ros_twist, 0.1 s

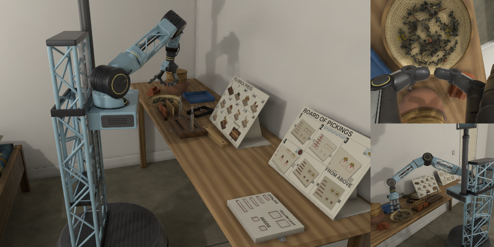R 348 772 891, -14 2 -99, -95 28 14, 6, tips 0 -16 158, 30 121 160, 0 13 160, -30 121 160. Base. Camera 249 -1472 1520, 9 92 -38, 100 -10 1

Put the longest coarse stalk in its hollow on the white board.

twist: {linear: {x: 0.050, y: 0.058, z: -0.106}, angular: {x: 0.00, y: 0.00, z: 0.00}}
gripper: {position: 0.007}
thumb: {thumb_x: 0.000, thumb_y: 0.000, thumb_z: 0.000}
index: {index_x: 0.000, index_y: 0.014, index_z: -0.008}
middle: {middle_x: 0.000, middle_y: 0.000, middle_z: 0.000}
ring: {ring_x: 0.000, ring_y: 0.014, ring_z: -0.008}
cmd_vel: {linear: {x: 0.000, y: 0.000}, angular: {z: 0.00}}
